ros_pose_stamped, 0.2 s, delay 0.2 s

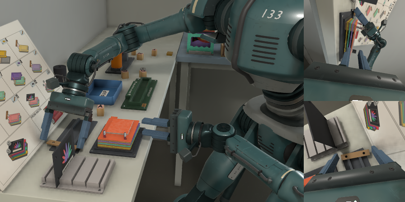R 561 -183 30, 43 36 -82, 66 -75 1, 100. L 344 -113 48, 65 -76 -5, 2 -5 100, 24. Base. Camera 753 637 517, -45 -79 -42, -87 48 2
right_pose: {position: {x: 0.5605, y: -0.1825, z: 0.0295}, orientation: {x: -0.893, y: -0.339, z: -0.280, w: 0.098}}
right_gripper: {position: 0.1001}
left_pose: {position: {x: 0.3435, y: -0.1131, z: 0.0484}, orientation: {x: 0.683, y: 0.243, z: 0.246, w: 0.643}}
left_gripper: {position: 0.0236}
base: {forward: 0.0000, left: 0.0000, turn_left: 0.000}

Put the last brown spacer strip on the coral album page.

right_pose: {position: {x: 0.5603, y: -0.1835, z: 0.0245}, orientation: {x: -0.893, y: -0.338, z: -0.281, w: 0.098}}
right_gripper: {position: 0.0871}
left_pose: {position: {x: 0.3386, y: -0.0841, z: 0.0514}, orientation: {x: 0.605, y: 0.192, z: 0.292, w: 0.716}}
base: {forward: -0.0001, left: 0.0000, turn_left: 0.000}
